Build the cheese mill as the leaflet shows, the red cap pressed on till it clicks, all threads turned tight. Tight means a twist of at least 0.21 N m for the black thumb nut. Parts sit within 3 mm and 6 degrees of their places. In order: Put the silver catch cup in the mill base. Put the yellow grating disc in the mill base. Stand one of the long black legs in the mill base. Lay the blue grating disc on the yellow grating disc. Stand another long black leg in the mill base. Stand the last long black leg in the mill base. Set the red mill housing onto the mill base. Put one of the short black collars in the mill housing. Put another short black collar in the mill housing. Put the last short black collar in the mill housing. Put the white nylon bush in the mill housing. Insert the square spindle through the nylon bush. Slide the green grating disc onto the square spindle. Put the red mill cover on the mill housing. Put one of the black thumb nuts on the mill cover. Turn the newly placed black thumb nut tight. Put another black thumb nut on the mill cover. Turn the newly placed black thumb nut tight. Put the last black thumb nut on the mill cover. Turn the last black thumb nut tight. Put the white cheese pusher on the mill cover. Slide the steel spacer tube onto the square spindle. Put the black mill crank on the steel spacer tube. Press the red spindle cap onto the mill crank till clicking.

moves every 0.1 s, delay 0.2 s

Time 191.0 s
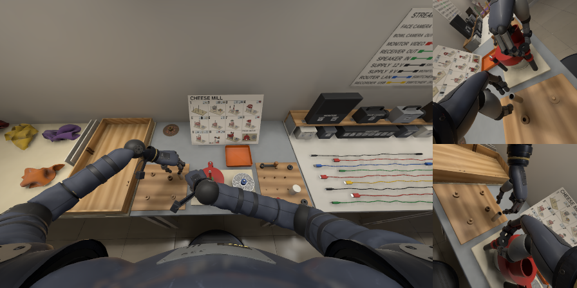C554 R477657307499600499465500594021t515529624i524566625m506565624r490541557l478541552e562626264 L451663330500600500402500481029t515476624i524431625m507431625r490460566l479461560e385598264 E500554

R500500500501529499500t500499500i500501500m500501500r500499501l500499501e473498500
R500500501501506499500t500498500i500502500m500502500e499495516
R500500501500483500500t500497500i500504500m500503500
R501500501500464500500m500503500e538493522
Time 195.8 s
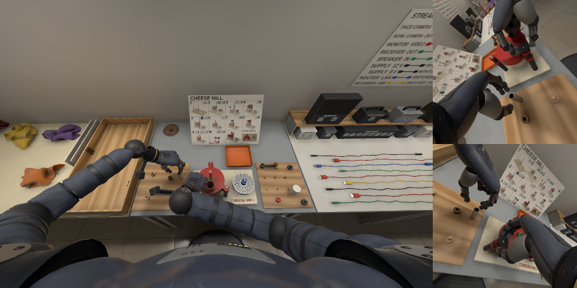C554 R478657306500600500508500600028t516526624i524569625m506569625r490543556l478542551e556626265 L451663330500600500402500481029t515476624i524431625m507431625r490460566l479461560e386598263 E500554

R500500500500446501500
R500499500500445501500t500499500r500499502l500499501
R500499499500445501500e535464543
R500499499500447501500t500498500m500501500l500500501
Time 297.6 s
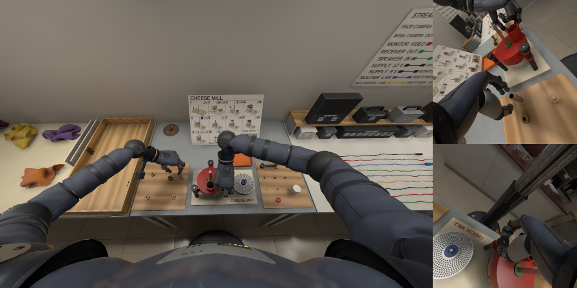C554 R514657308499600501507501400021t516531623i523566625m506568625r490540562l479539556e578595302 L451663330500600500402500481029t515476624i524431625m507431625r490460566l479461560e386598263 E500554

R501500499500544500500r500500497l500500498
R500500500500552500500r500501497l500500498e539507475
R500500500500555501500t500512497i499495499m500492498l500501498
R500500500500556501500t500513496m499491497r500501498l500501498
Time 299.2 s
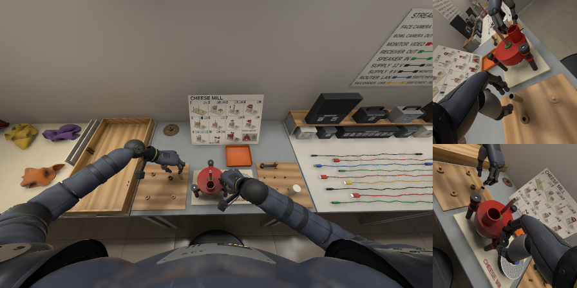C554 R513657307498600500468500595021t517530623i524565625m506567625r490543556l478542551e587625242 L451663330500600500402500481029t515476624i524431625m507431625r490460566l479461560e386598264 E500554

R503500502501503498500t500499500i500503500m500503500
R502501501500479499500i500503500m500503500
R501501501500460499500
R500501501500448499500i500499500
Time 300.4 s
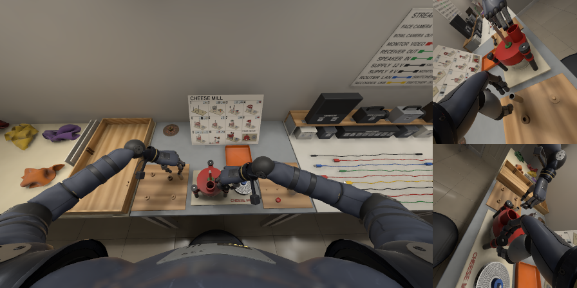C554 R513657308500600501400500496026t517529623i524570625m506570625r490543556l478542551e607600279 L451663330500600500402500481029t515476624i524431625m507431625r490460566l479461560e386598263 E500554

R500499500500444500500
R500499500500444500500t498498501i499500500m500497500r500497510l501497509
R500500500500444499500t499500501i499499501m500498500l501497508
R500500500500445499500t499506499i499498500m500496499r500499505l501499505
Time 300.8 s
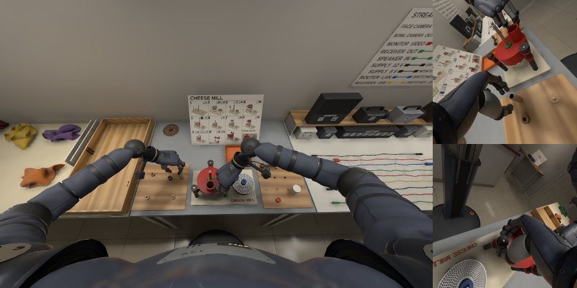C554 R513657308499600501436501424027t517528623i524568624m506570625r490543556l478542551e593597294 L451663330500600500402500481029t515476624i524431625m507431625r490460566l479461560e386598263 E500554

R501499501499454499500t501512497i499495499m500495498r500501498l500501498
R501499501499468499500t501514496i499494498m500494497r500500497l501500497
R501499500500492499500t500509498i500495499m500495498r500500497l501500498
R502499500500516500500t500507498m500494498r500500497l501501498
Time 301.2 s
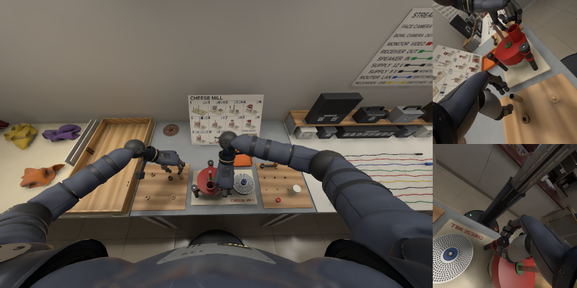C554 R513657308499600500503500400023t516530623i523567625m506568625r490541563l479540557e579594303 L451663330500600500402500481029t515476624i524431625m507431625r490460566l479461560e386598263 E500554

R502499499500536500500t500507499m500494499l500500498
R501500499500549500500t501508498i499495499r500501497l500500498e537506478
R501500500500555501500t502510498i499495499m500493498l500500498
R501500500500556501500t503512496i499494498m500492497r500501497l500501498
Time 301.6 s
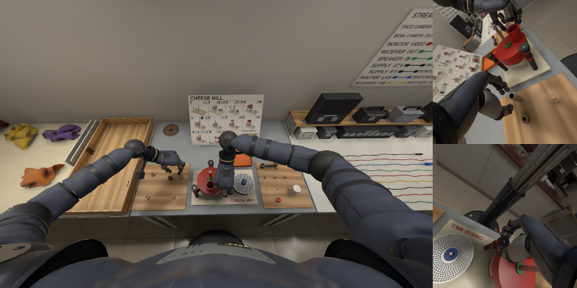C554 R513657308500600501472500404023t514529623i524567625m506568625r490541560l479540554e588596298 L451663330500600500402500481029t515476624i524431625m507431625r490460566l479461560e386598263 E500554

R501500501500556501500t503513496i499493498
R501500501500556501500r500501498l500501499
R501500501500555501500l500501499
R501500501500554501500i498492498r499501499e517517456
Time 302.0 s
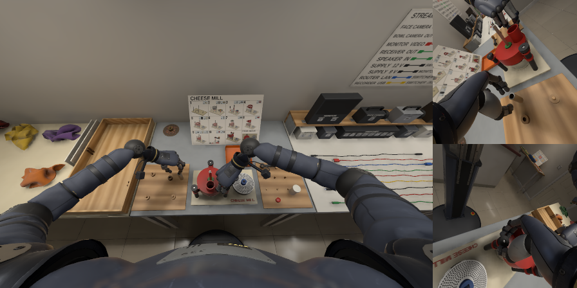C554 R514657308500600500406500465022t516531623i524567625m507568625r490542557l478541552e604599283 L451663330500600500402500481029t515476624i524431625m507431625r490460566l479461560e386598264 E500554

R500500502500554500500
R500500502500554500500e494530451
R500500502500554500500t500511497
R501499502501555500500t499510497i499493498m499494498
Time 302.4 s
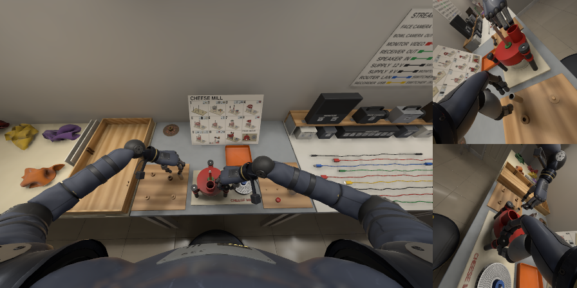C554 R513657308500600500406500534022t517531623i524568625m507567625r490543556l478541551e607609264 L451663330500600500402500481029t515476624i524431625m507431625r490460566l479461560e386598264 E500554

R501500502501556500500t499512497i499492498
R501500502501556499500t499509498i499494499m500496499
R501500502500548499500t500504499i499498500m500499500
R501500502500536499500t501501499i500501500m501501500
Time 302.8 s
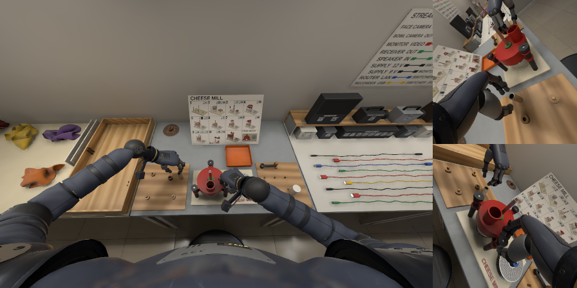C554 R513657308498600499461500592021t517529624i524567625m506565624r489543556l478541551e589624243 L451663330500600500402500481029t515476624i524431625m507431625r490460566l479461560e386598264 E500554

R501500502501521499500t501502500
hold
hold
Rt501504499i500499500
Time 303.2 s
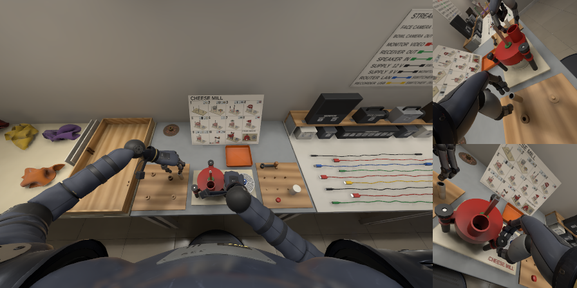C554 R514657308499600500507500600025t516526624i524567625m507566624r489543556l478541551e576628236 L451663330500600500402500481029t515476624i524431625m507431625r490460566l479461560e386598264 E500554

Rt501505499
R497500501t501506498
R496500501t501504498i500502500m500502500
R497500501500491500500i500503500m500503500e510498509
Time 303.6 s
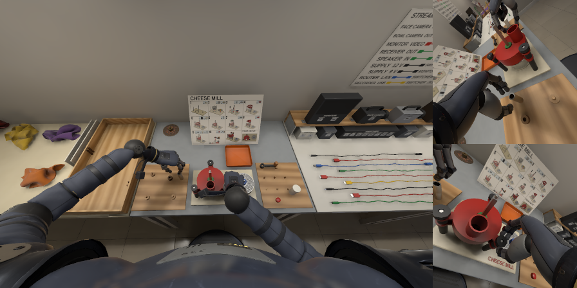C554 R514657308499600500507500600025t517526624i524567625m507566624r489543556l478541551e576628236 L451663330500600500402500481029t515476624i524431625m507431625r490460566l479461560e386598264 E500554

R497500501500479500500
R498500501500464500500t503503499i499500500
R499499501500452500500i500499500
R500499501501445500500e558467545
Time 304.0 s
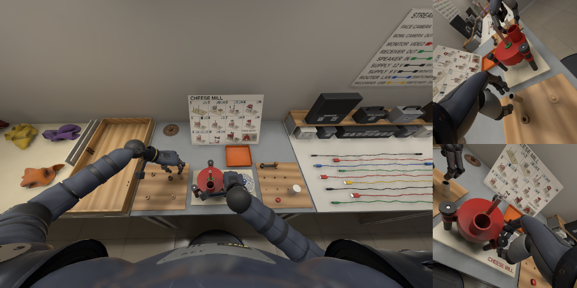C554 R513657308500600500486500599027t516527623i524570625m507569624r489543556l478541551e586626241 L451663330500600500402500481029t515476624i524431625m507431625r490460566l479461560e386598264 E500554

R500500501500443501500t500503500
R501500501500444501500
R501499501500445501500t498503500
R501500502500446501500t497502500e509468549
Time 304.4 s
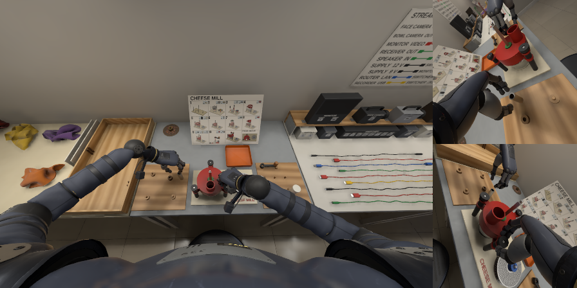C554 R512657308500600500419500559026t520528623i524569625m507569624r489543556l478541551e605611262 L451663330500600500402500481029t515476624i524431625m507431625r490460566l479461560e385598264 E500554

R501500503500447501500t496501500
R500499503500446501500
R499500499499444500500t497500500m500502501
R498501497499443499500t500499500
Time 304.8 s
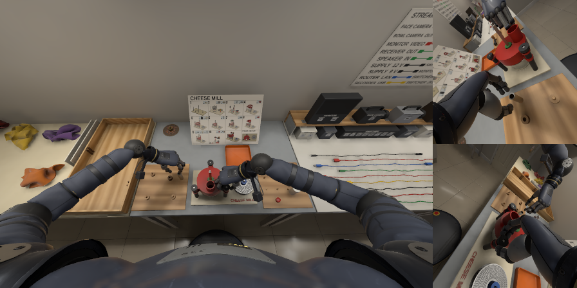C554 R513657308500600502401500484025t518529623i524571625m506567624r489543556l478541551e605600281 L451663330500600500402500481029t515476624i524431625m507431625r490460566l479461560e385598263 E500554

R498499499500444500500t500499500
R499499500500444500500t499500500r501498510l501498508
R500499501500444499500t499507499i499497499m500497499r501498508l501498507
R500499501500450499500t499511498i499495499m500495499r500499503l501499503
